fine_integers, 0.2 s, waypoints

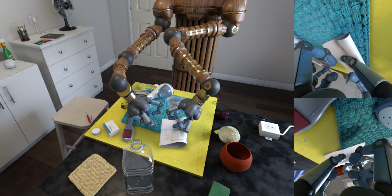R 825 -28 827, -14 56 -82, -59 62 52, 14, tips 0 0 179, 34 0 132, 0 34 132, -34 0 132. L 766 78 791, 28 -50 -82, -40 72 -57, 16, tips 0 1 179, 34 0 132, 0 -34 132, -34 0 132. Camera 1476 240 1468, -75 -34 -57, -40 92 -3
82546,-2770,82664,-9843,27763,9306,1436,0,1,17861,3384,26,13238,9,3397,13195,-3443,30,13206,76598,7781,79096,-7120,27717,-8704,1554,0,94,17889,3392,-39,13227,13,-3419,13208,-3440,-21,13226

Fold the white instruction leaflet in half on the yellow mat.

82555,-2768,82652,-9837,27763,9306,1439,0,5,17861,3396,33,13230,9,3402,13184,-3456,36,13197,76600,7349,79113,-7116,27720,-8711,1656,0,144,17899,3377,-50,13299,14,-3456,13236,-3450,-20,13218
